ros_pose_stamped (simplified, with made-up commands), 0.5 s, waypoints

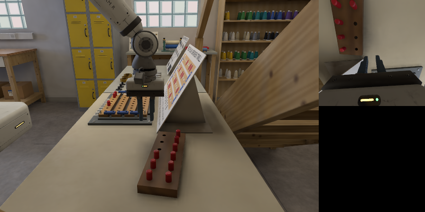R 582 117 78, 0 1 -100, -100 0 0, 22. Camera 636 -512 348, -2 94 -35, 100 2 -1
pose: {position: {x: 0.5824, y: 0.1170, z: 0.0783}, orientation: {x: -0.706, y: 0.708, z: 0.003, w: 0.003}}
gripper: {position: 0.0225}

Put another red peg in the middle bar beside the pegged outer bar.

pose: {position: {x: 0.6675, y: 0.0056, z: 0.0700}, orientation: {x: -0.706, y: 0.708, z: 0.000, w: 0.003}}
